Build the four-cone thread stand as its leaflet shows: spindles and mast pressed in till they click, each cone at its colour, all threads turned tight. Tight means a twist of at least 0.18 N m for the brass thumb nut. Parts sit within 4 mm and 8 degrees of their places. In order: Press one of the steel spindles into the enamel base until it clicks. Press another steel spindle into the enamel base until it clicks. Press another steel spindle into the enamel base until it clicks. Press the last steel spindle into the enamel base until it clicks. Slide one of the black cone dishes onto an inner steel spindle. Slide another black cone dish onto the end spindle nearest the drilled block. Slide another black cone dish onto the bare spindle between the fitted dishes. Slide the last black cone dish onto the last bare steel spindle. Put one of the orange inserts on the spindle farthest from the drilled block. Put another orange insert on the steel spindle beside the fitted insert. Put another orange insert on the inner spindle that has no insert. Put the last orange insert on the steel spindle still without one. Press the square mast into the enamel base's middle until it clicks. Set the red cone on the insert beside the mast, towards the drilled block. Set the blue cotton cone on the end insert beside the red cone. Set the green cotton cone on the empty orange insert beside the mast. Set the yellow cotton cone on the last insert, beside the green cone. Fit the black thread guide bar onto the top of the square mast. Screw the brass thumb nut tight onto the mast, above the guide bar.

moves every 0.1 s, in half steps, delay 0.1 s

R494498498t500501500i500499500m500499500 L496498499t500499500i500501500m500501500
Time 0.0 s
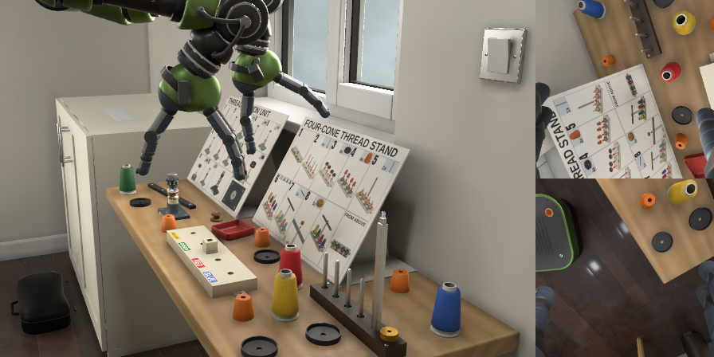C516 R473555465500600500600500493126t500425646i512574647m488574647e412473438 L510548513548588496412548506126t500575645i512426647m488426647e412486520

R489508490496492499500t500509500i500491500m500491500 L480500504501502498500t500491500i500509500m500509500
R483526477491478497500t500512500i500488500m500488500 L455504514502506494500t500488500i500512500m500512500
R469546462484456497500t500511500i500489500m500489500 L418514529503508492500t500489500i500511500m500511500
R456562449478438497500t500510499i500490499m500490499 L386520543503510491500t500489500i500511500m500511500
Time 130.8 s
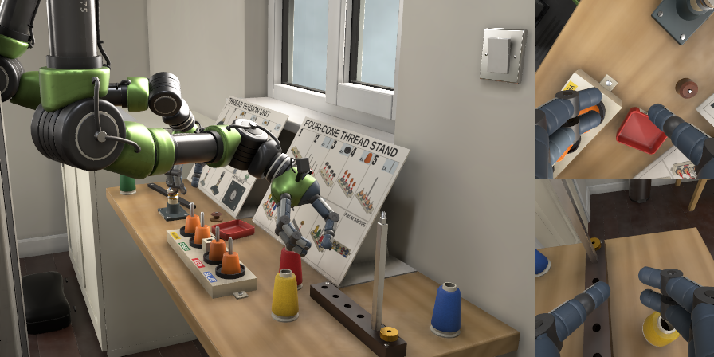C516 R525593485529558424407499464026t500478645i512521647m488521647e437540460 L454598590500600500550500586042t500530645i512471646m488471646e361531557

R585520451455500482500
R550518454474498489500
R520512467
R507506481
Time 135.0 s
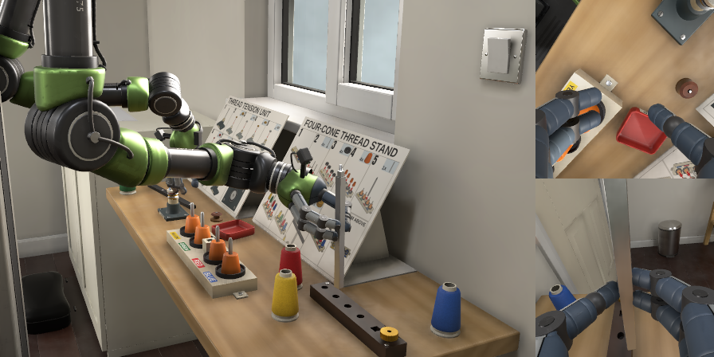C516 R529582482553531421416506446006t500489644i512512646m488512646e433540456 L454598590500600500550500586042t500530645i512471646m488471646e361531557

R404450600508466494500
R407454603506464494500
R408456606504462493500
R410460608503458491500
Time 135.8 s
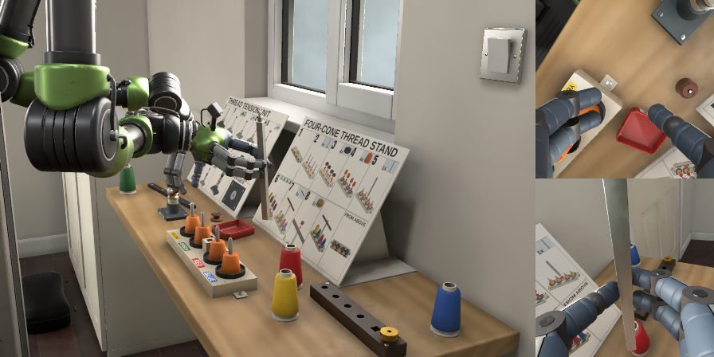C516 R497567521587528459454515412006t500489644i512512646m488512646e437538444 L454598590500600500550500586042t500530645i512471646m488471646e361531557

R398508598489430496500
R397532579484422499500
R399554558481420500500
R417574533482424502500
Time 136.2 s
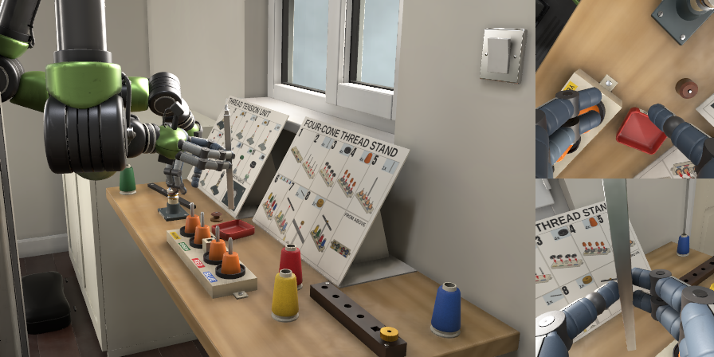C516 R479569539597524499497507400006t500489644i512512646m488512646e442538442 L454598590500600500550500586042t500530645i512471646m488471646e361531557

R440582513488434504500
R472576503492454504500
R493560502495474502500
R503536503
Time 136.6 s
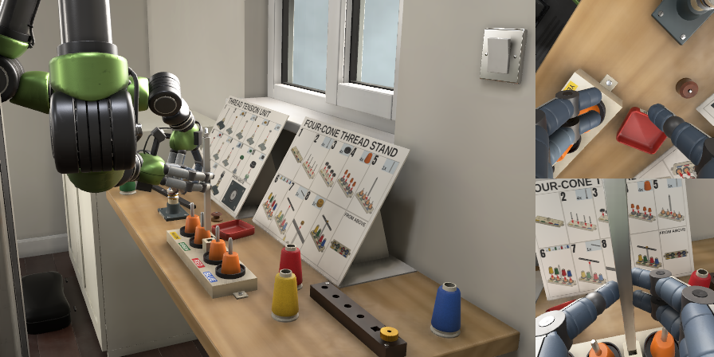C516 R469583543591527531532500405006t500489644i512512646m488512646e447535433 L454598590500600500550500586042t500530645i512471646m488471646e361531557

hold
hold
hold
hold
R500504500501502498500
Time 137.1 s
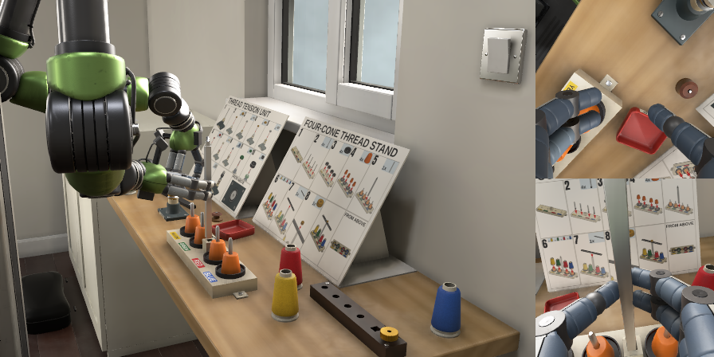C516 R470586543590527533535500406006t500489644i512512646m488512646e446535433 L454598590500600500550500586042t500530645i512471646m488471646e361531557

R500506500
R500504500501502498500
hold
R498500499
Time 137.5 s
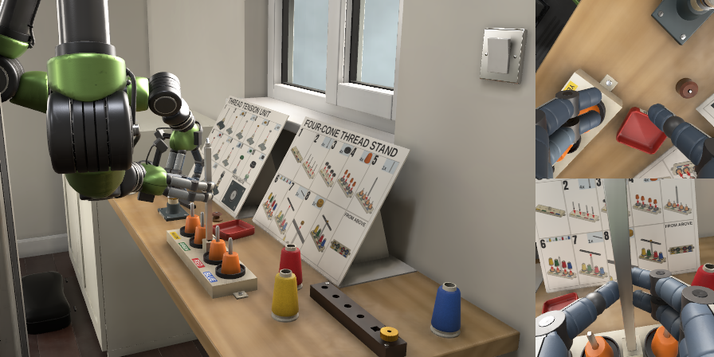C516 R470586543591526533534499406006t500489644i512512646m488512646e446535433 L454598590500600500550500586042t500530645i512471646m488471646e361531557

hold
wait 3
R500500500501500498500
R500500500499500497500
R502504501t500515493i500484493m500484493
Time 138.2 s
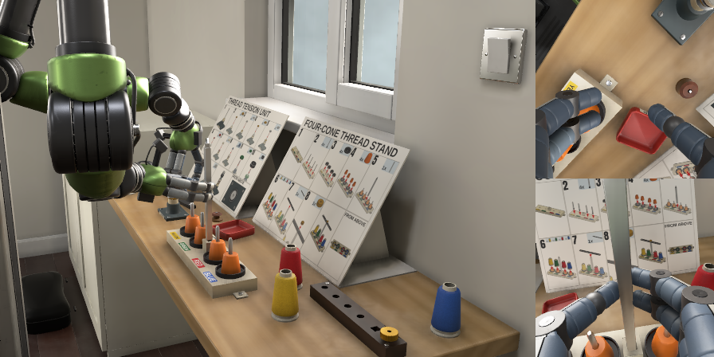C516 R470587543591526532534500406006t500489644i512512646m488512646e446535434 L454598590500600500550500586042t500530645i512471646m488471646e361531557

R503508499
R503510499
R502512501
R500510500
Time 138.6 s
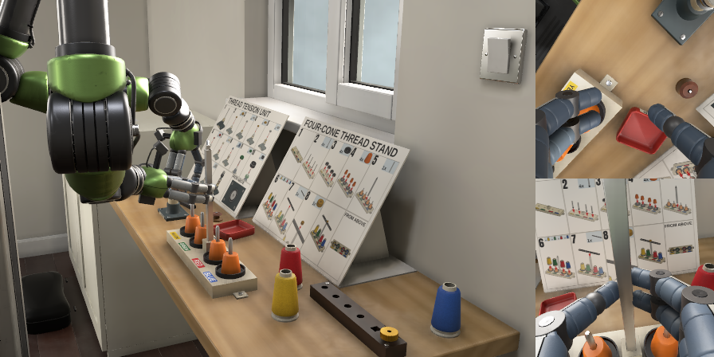C516 R470588543591525532534499406006t500489644i512512646m488512646e446536434 L454598590500600500550500586042t500530645i512471646m488471646e361531557

hold
hold
hold
R500510500500498500500
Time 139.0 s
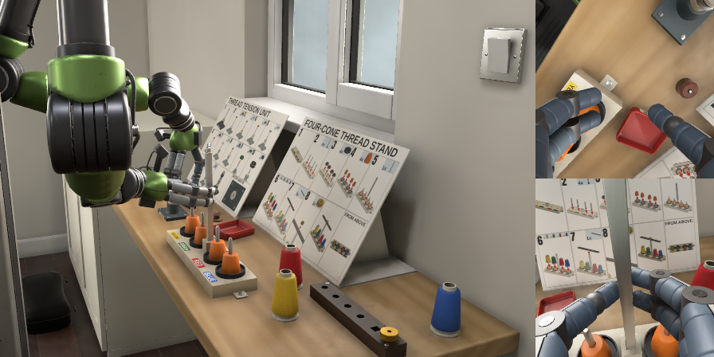C516 R470589543591525532534499406006t500489644i512512646m488512646e446536435 L454598590500600500550500586042t500530645i512471646m488471646e361531557

R500520500500496500500t500522489i500479490m500479490
R498526499t500523488i500478489m500478489
R498526499
R498524499
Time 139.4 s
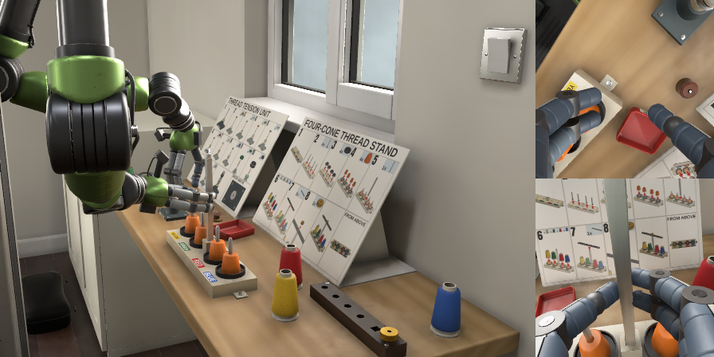C516 R470593543591525534535499406006t500489644i512511646m488512646e445536435 L454598590500600500550500586042t500530645i512471646m488471646e361531557

R501524498
hold
R501520498t500525486i500479490m500479490
hold
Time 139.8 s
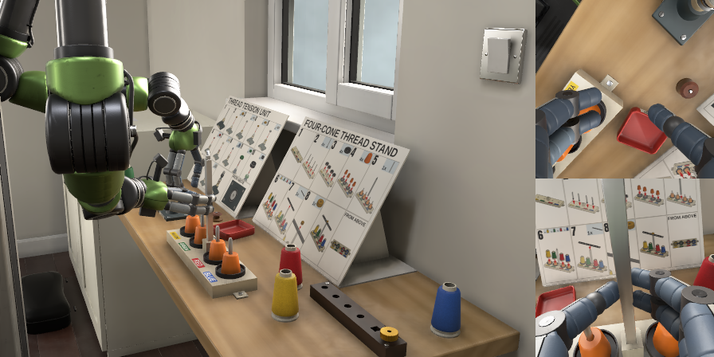C516 R470594544591524534535499406006t500489644i512511646m488512646e445536437 L454598590500600500550500586042t500530645i512471646m488471646e361531557

hold
R502500501500500500500
hold
hold
hold
